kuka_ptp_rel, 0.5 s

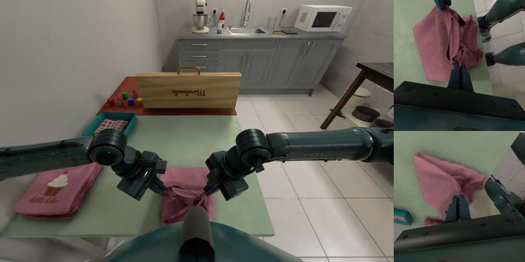R joints 78 40 -95 128 -105 63 -30, 321 -37 914, 0 38 -92, -88 -43 -18, 4. L joints 68 54 -84 131 77 -68 -42, 322 104 913, 0 -37 -93, -88 43 -18, 3. Torso joints 415. Base. Head 0 43. Camera 112 0 1348, 73 0 -68, 0 -100 0

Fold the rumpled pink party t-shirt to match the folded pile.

R: PTP_REL {A1 -2.26, A2 0.42, A3 -3.02, A4 3.08, A5 -8.98, A6 -1.19, A7 7.14}
L: PTP_REL {A1 -3.45, A2 0.96, A3 -2.17, A4 3.39, A5 -9.08, A6 2.10, A7 6.05}
L: GRIP(3.6)
SET_torso({t1 1.9})
